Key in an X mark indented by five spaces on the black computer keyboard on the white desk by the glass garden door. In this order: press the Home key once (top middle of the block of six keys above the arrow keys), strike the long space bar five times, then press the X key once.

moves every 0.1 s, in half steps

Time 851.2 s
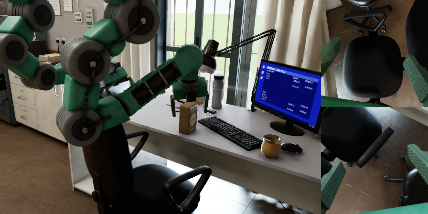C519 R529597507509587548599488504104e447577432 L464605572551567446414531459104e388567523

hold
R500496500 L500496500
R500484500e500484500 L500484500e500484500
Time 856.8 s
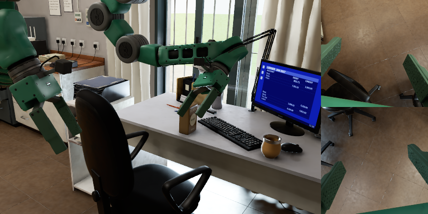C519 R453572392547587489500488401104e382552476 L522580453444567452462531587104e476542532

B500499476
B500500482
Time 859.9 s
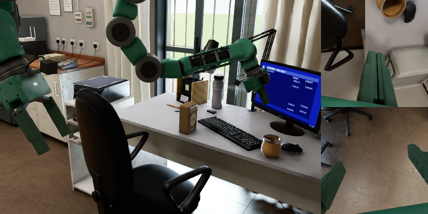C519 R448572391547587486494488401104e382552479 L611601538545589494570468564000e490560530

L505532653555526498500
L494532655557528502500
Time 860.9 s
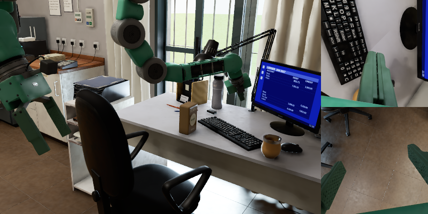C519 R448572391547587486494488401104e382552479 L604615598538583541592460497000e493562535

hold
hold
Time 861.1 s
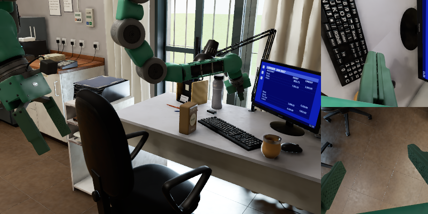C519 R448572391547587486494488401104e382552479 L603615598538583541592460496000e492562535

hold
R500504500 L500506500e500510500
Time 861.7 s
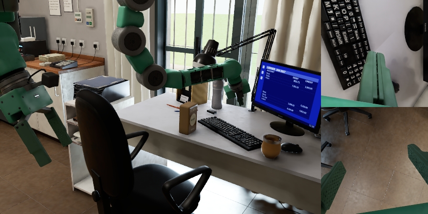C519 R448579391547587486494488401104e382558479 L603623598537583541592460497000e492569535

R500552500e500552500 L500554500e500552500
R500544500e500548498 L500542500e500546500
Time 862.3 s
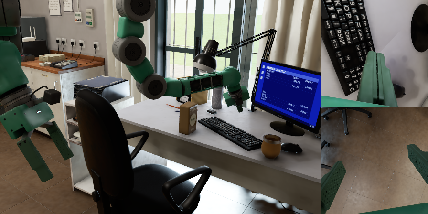C519 R448586391547587486494488401104e382567479 L603630598538583541592460497000e492578535

hold
hold
L504514501500508500500
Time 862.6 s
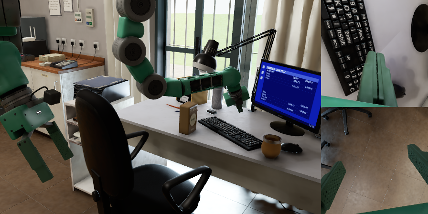C519 R448586391547587486494488401104e382567479 L603630598538583541592460497000e492578535

L510528500500516500500
L517548497502524500500
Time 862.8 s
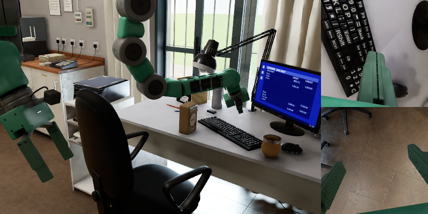C519 R448586391547587486494488401104e382567479 L604632598539583540591460492000e493578535

L523558496502532500500
L523568494500536500500
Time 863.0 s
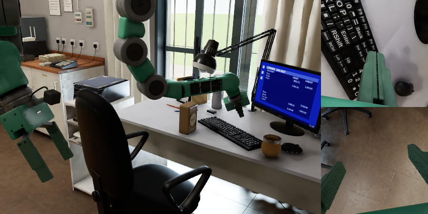C519 R448586391547587486494488401104e382567479 L606638598543583536590461483000e493578536

L523564496500536500500
L519554497500530500500
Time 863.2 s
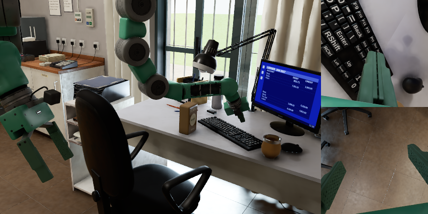C519 R448586391547587486494488401104e382567479 L609645597547583530588461472000e495578537

L514538499500522500500
L508520499500512498500
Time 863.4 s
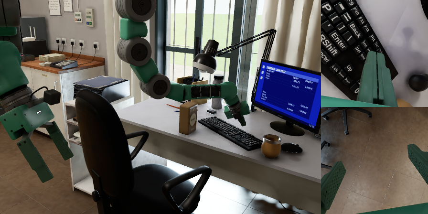C519 R448586391547587486494488401104e382567479 L610649597549583526585461464000e497578538

L502508498
hold
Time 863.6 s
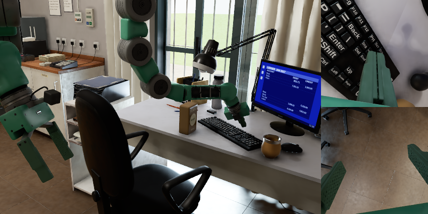C519 R448586391547587486494488401104e382567479 L611650597550583525584461462000e497578538

hold
hold
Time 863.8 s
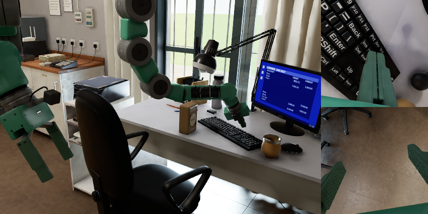C519 R448586391547587486494488401104e382567479 L611650597550583525584460462000e497578538

L522514504
L542532506
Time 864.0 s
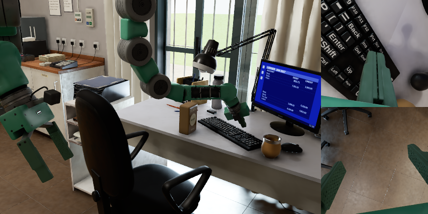C519 R448586391547587486494488401104e382567479 L611650597550583525584460463000e498578539

L546540506
L532538504
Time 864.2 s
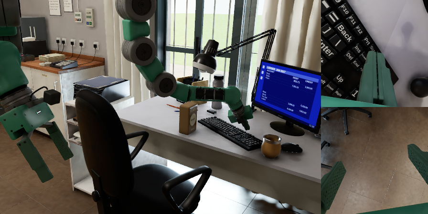C519 R448586391547587486494488401104e382567479 L617655598550583525584460463000e503577541

L510542502
L498542498
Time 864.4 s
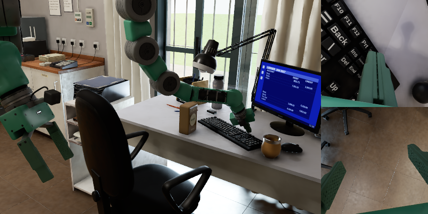C519 R448586391547587486494488401104e382567479 L619659598550583525584460463000e506576543

L496528499
L500506500
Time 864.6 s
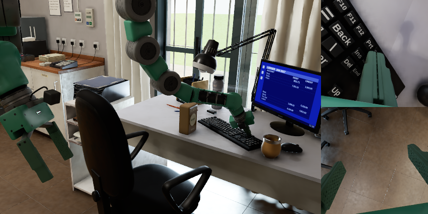C519 R447586391547587486494488401104e382567479 L618661598551582525584460463000e507576543

L500488500
L498470502500500502500
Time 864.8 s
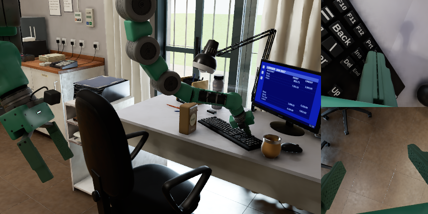C519 R448587391547587486494488401104e382567479 L618661598550583525584460463000e507576543

R500500500 L486466512504502509500
L469474525509504516500
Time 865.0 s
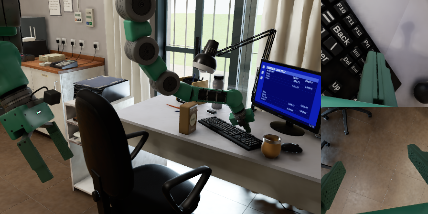C519 R448586391547587486494488401104e382567479 L617657599549583526584462462000e506576542

L453484536514508525500
L443486545515508529500
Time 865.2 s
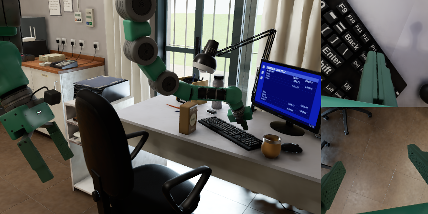C519 R448587391547587486494488401104e382567479 L613655602543586529586471458000e505576542

L438488550519508532500
L434490551520510534500
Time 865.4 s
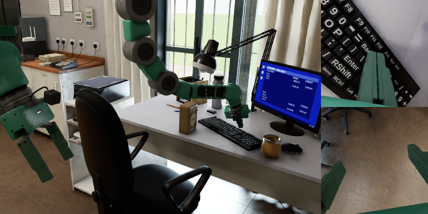C519 R448587391547587486494488401104e382567479 L607654607535588532587482455000e504576543

L430496552520510534500
L430498552520510536500
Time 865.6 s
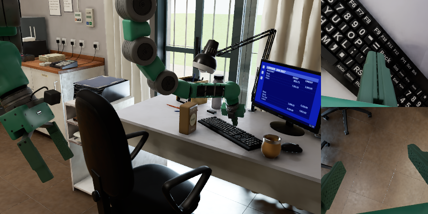C519 R448587391547587486494488401104e382567479 L600654612526589537587496450000e504576543

L429502554520510536500
L431504553520510534500
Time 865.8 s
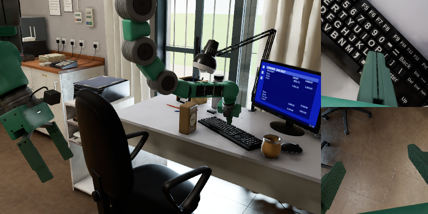C519 R448587391547587486494488401104e382567479 L595654616518589541585506448000e504576544

L434508551519508532500
L439510546519508532500
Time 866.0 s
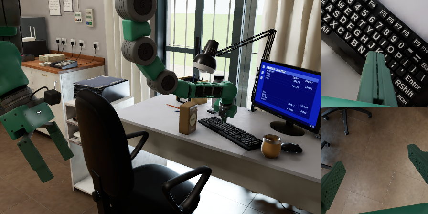C519 R448587391547587486494488401104e382567479 L588654621510588547582519446000e503576544

L448510541515506527500
L459510533512506523500
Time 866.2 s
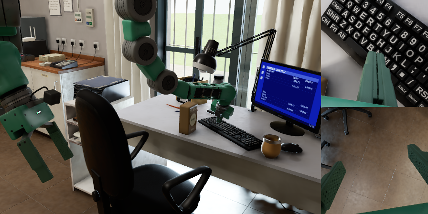C519 R448587391547587486494488401104e382567479 L581655626501585553577533445000e504576545

L472508519508504514500
L489504506
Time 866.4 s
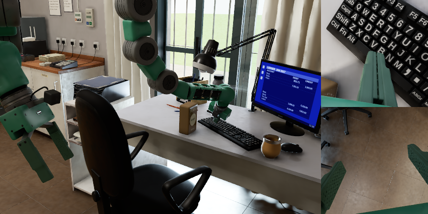C519 R448587391547587486494488401104e382567479 L578656629497584555574539445000e504576545

hold
L502500500
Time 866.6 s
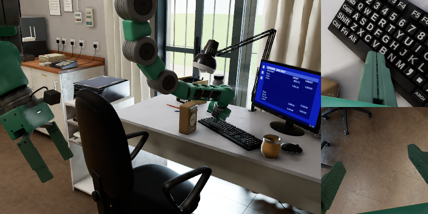C519 R448587391547587486494488401104e382567479 L578656629496583556574540445000e504576545

hold
L500512500
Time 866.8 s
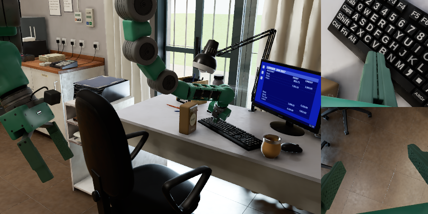C519 R448587391547587486494488401104e382567479 L578656629497583556574540445000e504576545

L502532498
L502538498
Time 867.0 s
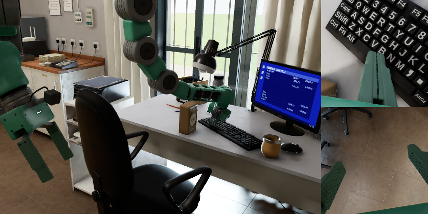C519 R448587391547587486494488401104e382567479 L578659629496583556574540445000e505575546

L502524498
L502498500
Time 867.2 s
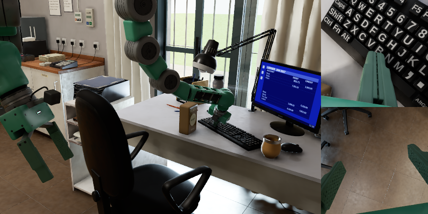C519 R448586391547587486494488401104e382567479 L578661629496583556574540446000e506575546

L498480500
L498482500
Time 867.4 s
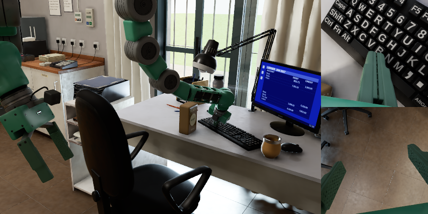C519 R448587391547587486494488401104e382567479 L578660629496583556574540445000e505575546

L500506500
L500526498
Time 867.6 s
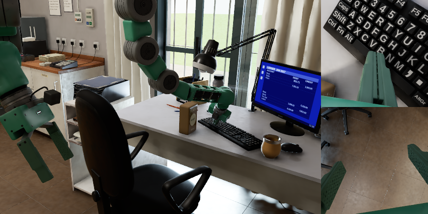C519 R448587391547587486494488401104e382567479 L578659629497583556574540445000e505575546

hold
L500496500
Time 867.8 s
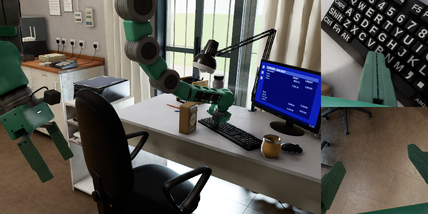C519 R448587391547587486494488401104e382567479 L578661629496583556574540446000e506575546

L498480500
hold
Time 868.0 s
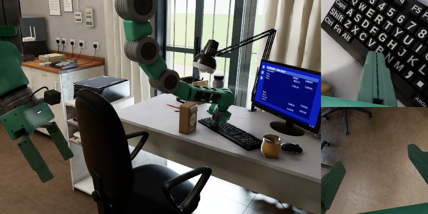C519 R448587391547587486494488401104e382567479 L578660629497583555574540445000e505575546

L500506500
L500524500
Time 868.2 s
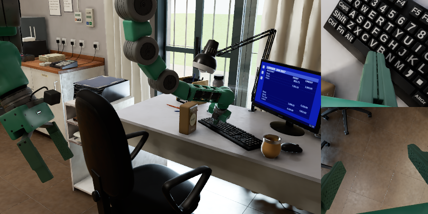C519 R448587391547587486494488401104e382567479 L578660629497583556574540445000e505575546

L500518498
L500496500
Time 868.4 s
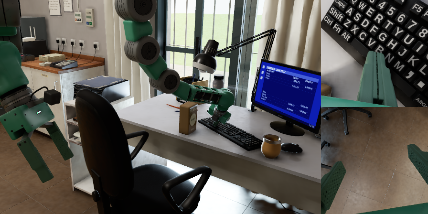C519 R448586391547587486494488401104e382567479 L578661629496583556574540445000e506575546

L500480500
hold
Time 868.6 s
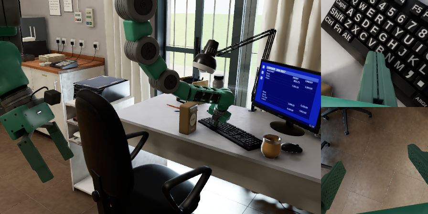C519 R448587391547587486494488401104e382567479 L578660629497583555574540445000e505575546

L500506500
L500524498
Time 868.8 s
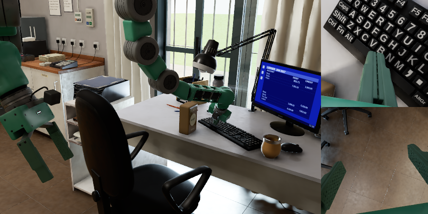C519 R448587391547587486494488401104e382567479 L578660629497583556574540445000e505575546

L500518498
L500496500
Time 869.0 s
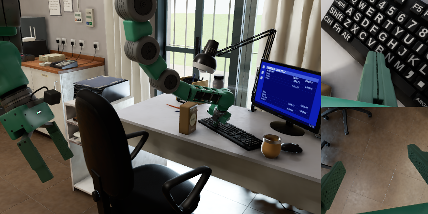C519 R448586391547587486494488401104e382567479 L578661629496583556574540446000e506575546

L500480502
hold
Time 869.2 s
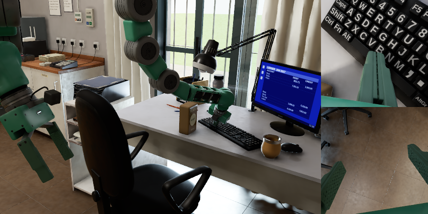C519 R448587391547587486494488401104e382567479 L578660629497583555574540445000e505575546

L500506500
L500524498
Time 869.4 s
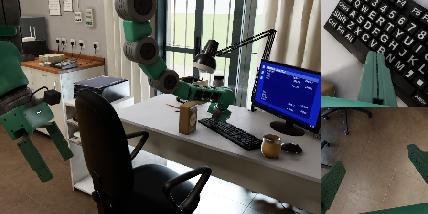C519 R448587391547587486494488401104e382567479 L578660629497583556574540445000e505575546

L501520496
L500494500
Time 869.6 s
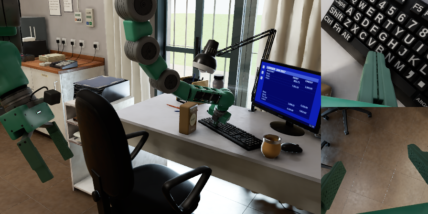C519 R448586391547587486494488401104e382567479 L578661629496583556574540446000e506575546

L500474500
L497462518498502500500
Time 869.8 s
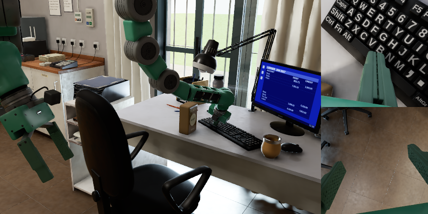C519 R448587391547587486494488401104e382567479 L578660629496583555574540445000e505575546

L491464549496506499500
L484480574494508499500
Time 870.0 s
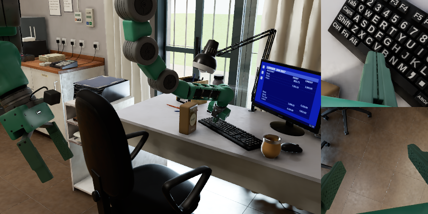C519 R448586390547587486494488401104e382567479 L578657631497584555573539444000e504575547

L485498585494510499500
L486510567494508499500
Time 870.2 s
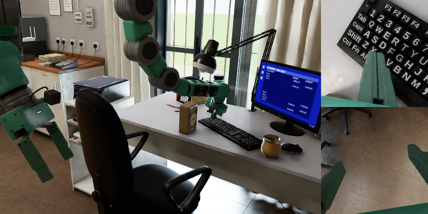C519 R448587391547587487494488401104e382567479 L576655641500585553571537441000e506573551

L494508533498506500500
hold
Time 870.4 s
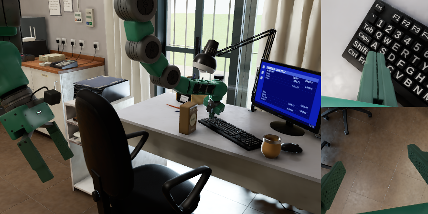C519 R448587391547587487494488401104e382567479 L575656646501586552570536439000e507572554

L498502498
hold
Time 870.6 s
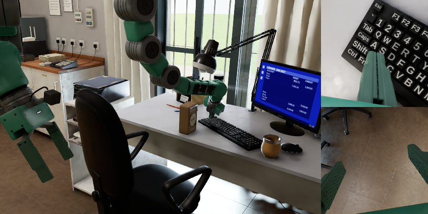C519 R448586391547587486494488401104e382567479 L575657645501586552570537438000e506573553

L500502502
L502520500
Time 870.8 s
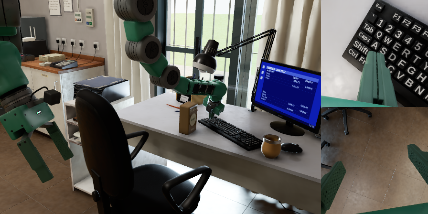C519 R448587391547587486494488401104e382567479 L575656645501585552570537438000e506573553

L503540496
L501534496
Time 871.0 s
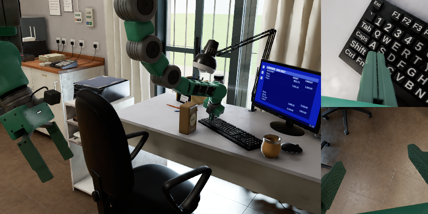C519 R448587391547587486494488401104e382567479 L575660645501586552570537438000e508572554

L500510500
L500480502
